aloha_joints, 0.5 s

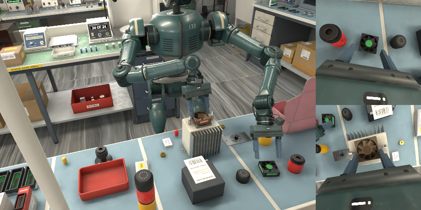R joints 75 15 -74 97 -127 94 66, 511 8 177, 41 7 -91, 16 -99 0, 59. L joints 72 38 -90 71 -126 42 42, 674 245 54, 62 -7 -78, -11 -99 0, 73. Torso joints 401. Base. Camera 1288 -219 756, -83 6 -55, 11 99 -5
[1.257, 0.667, -1.568, 1.238, -2.191, 0.741, 0.725, 0.66, 1.306, 0.255, -1.291, 1.685, -2.212, 1.635, 1.148, 0.54, 0.401, 0.000, 0.000, 0.000]

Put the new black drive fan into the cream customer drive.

[1.214, 0.588, -1.569, 1.091, -2.184, 0.668, 0.680, 0.50, 1.412, 0.350, -1.185, 1.701, -2.087, 1.724, 1.066, 0.48, 0.401, 0.000, 0.000, 0.000]
